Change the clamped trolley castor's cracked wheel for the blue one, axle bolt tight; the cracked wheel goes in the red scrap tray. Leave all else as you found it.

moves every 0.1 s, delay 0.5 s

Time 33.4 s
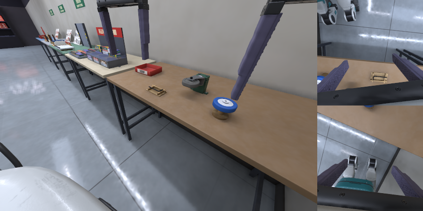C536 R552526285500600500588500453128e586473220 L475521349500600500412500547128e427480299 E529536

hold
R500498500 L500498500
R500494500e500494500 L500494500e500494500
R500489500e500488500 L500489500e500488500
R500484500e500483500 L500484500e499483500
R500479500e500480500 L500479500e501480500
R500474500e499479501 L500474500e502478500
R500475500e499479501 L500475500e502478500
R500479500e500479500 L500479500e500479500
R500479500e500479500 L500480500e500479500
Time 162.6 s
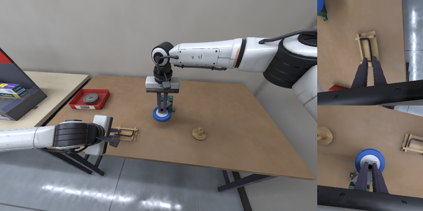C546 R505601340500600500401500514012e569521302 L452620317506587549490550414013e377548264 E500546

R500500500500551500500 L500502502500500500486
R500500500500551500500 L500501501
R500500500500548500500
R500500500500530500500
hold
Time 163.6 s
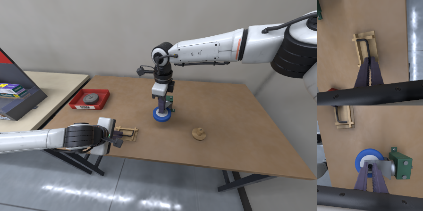C546 R505601340500600500529500596012e566514301 L453625319506587549490550414005e378551265 E500546

R500499500500501500506 L500494500
R500497500 L501487500500499499500
R500492500 L503481500499498498500
R502480500 L507478501496494495500
R506472499500500500540 L513478501494489490500
R516471497499499500540 L518479501492485487500
R528473494499500500540 L521480501491482485500e506493511
R539478492500500500540 L523480502490481483500
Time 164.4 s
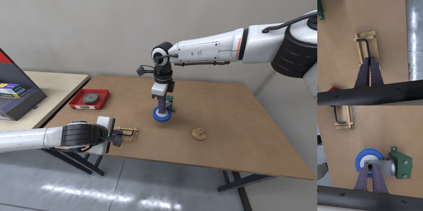C546 R505600339500600500530500595012e566514300 L453622319506587549490550414005e378550265 E500546

R547484490500500500540 L523479503490481483500
R550486489499500500539e543489481 L523479503490481483500
R550486490 L522479502490481483500
R550486490 L522479502491482483500
R549486489 L523479503491482483500
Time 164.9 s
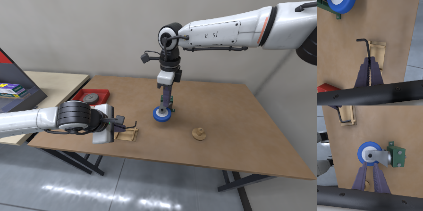C546 R512587338500600500530500595019e574507297 L460611319514590541520538410005e380546269 E500546

R547486490 L523478503490481483500
R543488491 L522478503490481484500
R531491494 L523480503490481483500
R519494496 L523483504490481483500
R508498498 L522489505490481483500
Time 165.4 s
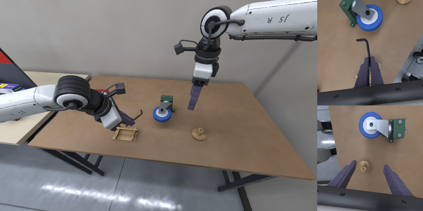C546 R539578333499600500530500596080e598502287 L473599321530590532559508420005e382545273 E500546

R502500500 L522493504490481483500e502507501
L522496505491481483500e503508501
L522497505491481483500
L522498504490481483500
L521498505490481483500
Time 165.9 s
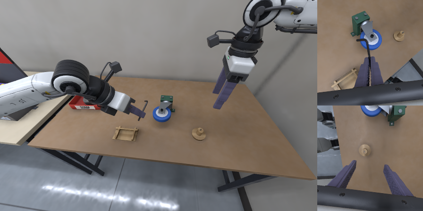C546 R559573329500600500530500596080e612503276 L486588323547583529581472449005e385546276 E500546

L521498505490481483500
L521497505490481483500
L521497506491481483500
L521498505491481483500
L520498505490481483500
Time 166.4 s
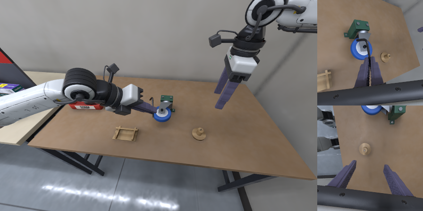C546 R559572329500600499530501596080e612503276 L498585325561571535578439487005e387552277 E500546

L519499506490482484500
L516502505492484487500e519524500
L511505504494488490500
L506506502497493494500
L503506501499497497500
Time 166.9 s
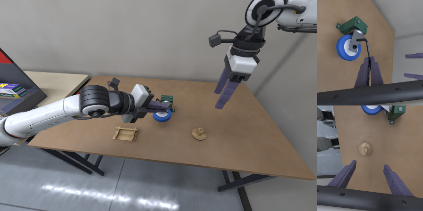C546 R559572329500600499530500596080e612503276 L510584328567557546552418525005e394564278 E500546

hold
hold
hold
L500504499
L500507499
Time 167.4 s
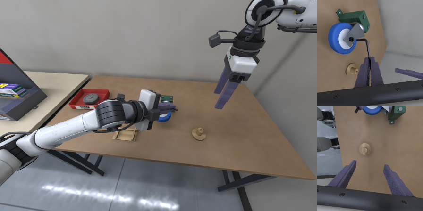C546 R559572329500600499530500596080e612503276 L517586331566549557524414546005e403576277 E500546

L500507499
L500505500
L499504500
L499503500
L499503500
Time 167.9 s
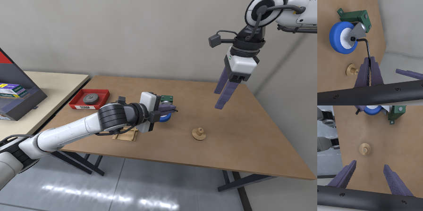C546 R559572329500600499530500596080e612503276 L517588331566549557523414546005e403578276 E500546

L499502501
R500500500 L498502502
L498503502499500501500
L500504500502500504500
L501507499506499507500
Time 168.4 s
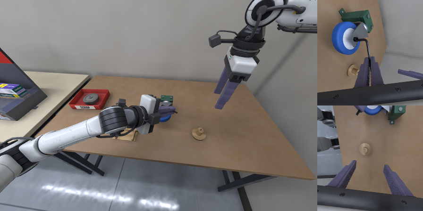C546 R559572329500600500530500596080e612503276 L517590331566548557523414545005e403579275 E500546

L502508498507499508500
L501508498507500508500
L501506499
hold
hold
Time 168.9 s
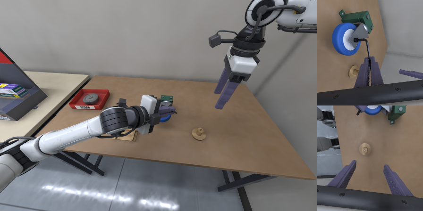C546 R559572329500600500530500596080e612503276 L517591331564549559527414543005e403579275 E500546

L499503499499502501500
L498503497499506501500e488490500
L497504496499508500500
L496503496499509500500
L496504496498509500500
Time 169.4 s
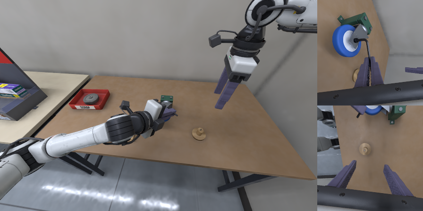C546 R559572329500600500530500596080e612503276 L518592330560549563534413535005e406581276 E500546

L496503497498509500500
L496504496498508500500
L495503496499508501500
L495504496498509501500
L495503497498509500500e488480502
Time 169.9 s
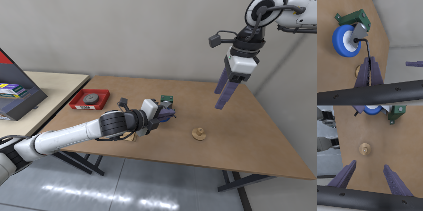C546 R559573329500600500530500596080e612503276 L517593329568549555539413530005e400577275 E500546

L495503497498508500500
L495503497498508501500
L495504497498508501500
L495503497499508501500
L494504498499509501500
